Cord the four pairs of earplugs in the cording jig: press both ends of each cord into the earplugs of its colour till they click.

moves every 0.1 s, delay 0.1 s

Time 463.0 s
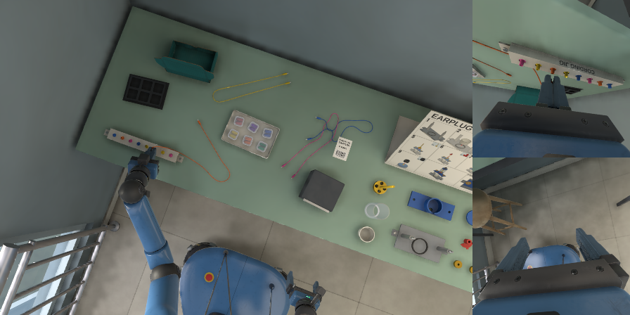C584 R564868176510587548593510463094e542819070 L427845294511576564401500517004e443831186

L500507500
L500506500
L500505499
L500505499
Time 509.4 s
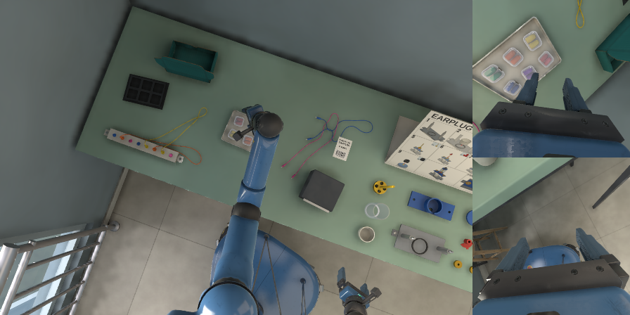C584 R611868177522587544580510441094e563819080 L516835323474592529471464589049e512819238

L550506496493512513500
L550506494493513512500
L549506491493513512500
L549507489492513512500
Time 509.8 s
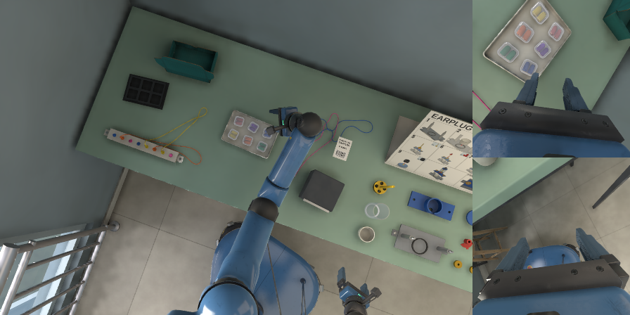C584 R611868177522587544580510441094e563819080 L538839321460589524495472596049e526813240

L548509485491513512500
L545510482490512512500
L539509480490511511500
L532507481491509509500
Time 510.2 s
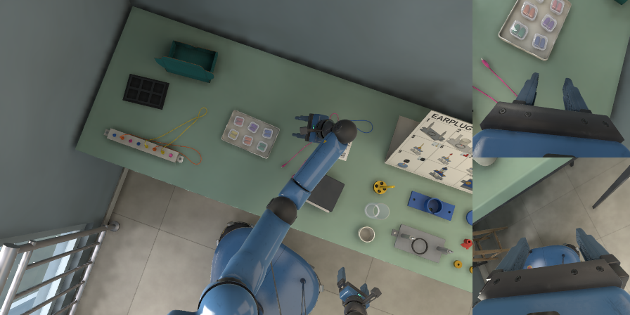C584 R611868177522587544580510441094e563819080 L559843315448583521518486597049e540806240

L522505485493506506500
L512503490495504504500
L505501495
hold
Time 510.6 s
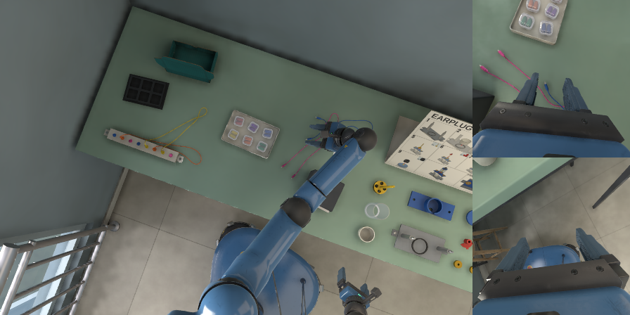C584 R611868177522587544580510441094e563819080 L569845308441579518529500596049e548800240

hold
hold
L500502500500500501467
L500504500501500502500
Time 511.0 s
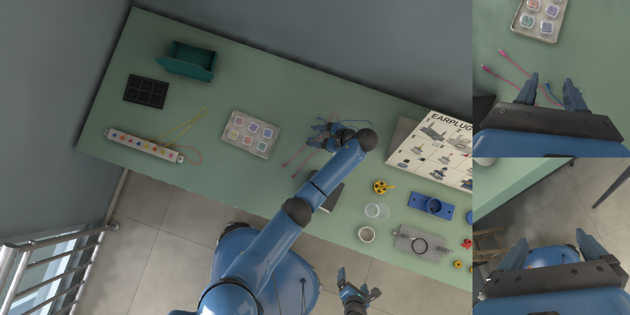C584 R611868177522587544580510441094e563819080 L570845307441579518529500596049e548799240

L499505500501500504500
L499507500502500505500
L500509500502500505500
L499510499501500505500
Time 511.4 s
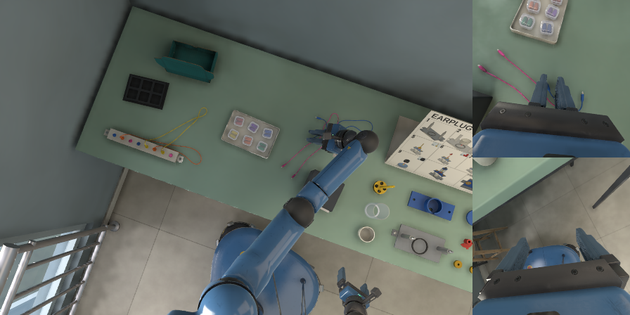C584 R611868177522587544580510441094e563819080 L569848308436574519529500596016e550798240

L499515499501500505500
L499520499501500505500
L499524498
L498526497
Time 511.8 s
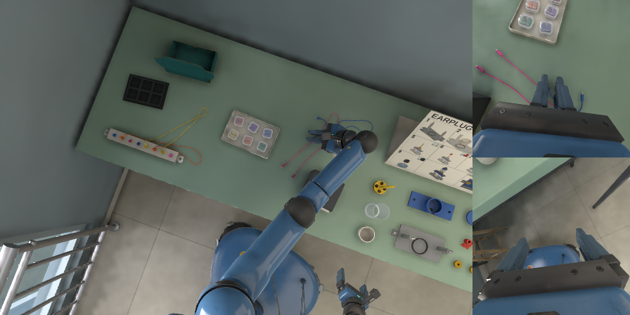C584 R610868176522587545581510442094e563819080 L569848308437575520530499595016e551795241

R503502504 L503504504499500501500 B500500500
L504504504500500501500
hold
L499501498503499505500
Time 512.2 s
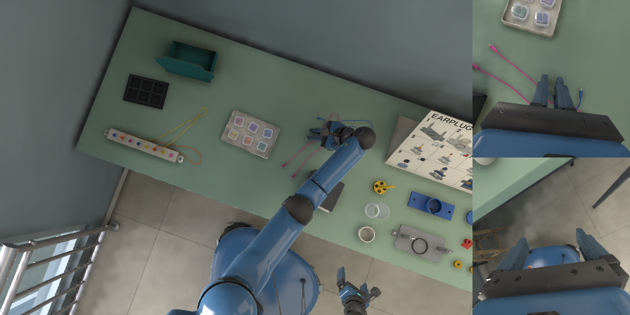C584 R611868178522587544580510441094e563819080 L571850310443580519532501595016e549797241

hold
hold
L500502499
L500501499
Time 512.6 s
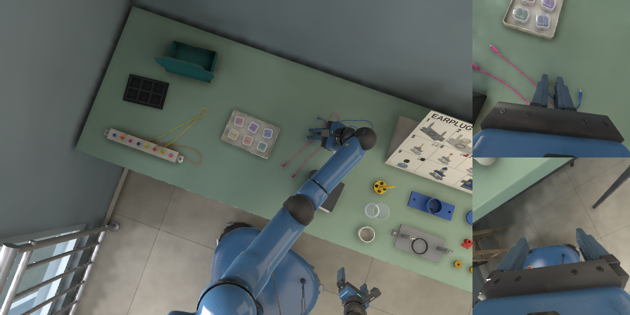C584 R611868177522587544580510441094e563819080 L570850310441578519530500595016e550796242

L499501499
L499500499
L498499500
hold
